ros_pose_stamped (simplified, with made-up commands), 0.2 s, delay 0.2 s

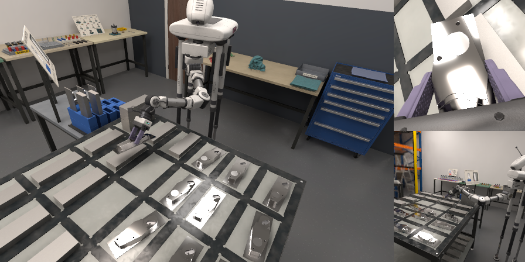R 1006 -46 116, 70 -15 -70, -50 -81 -32, 68. Base. Camera 1751 503 820, -78 -23 -58, -32 94 6
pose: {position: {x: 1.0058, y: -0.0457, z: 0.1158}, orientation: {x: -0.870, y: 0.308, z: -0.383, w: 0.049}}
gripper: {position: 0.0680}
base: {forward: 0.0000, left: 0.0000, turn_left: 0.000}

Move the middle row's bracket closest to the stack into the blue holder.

pose: {position: {x: 0.9645, y: -0.1024, z: 0.1545}, orientation: {x: -0.810, y: 0.439, z: -0.374, w: 0.109}}
gripper: {position: 0.0583}
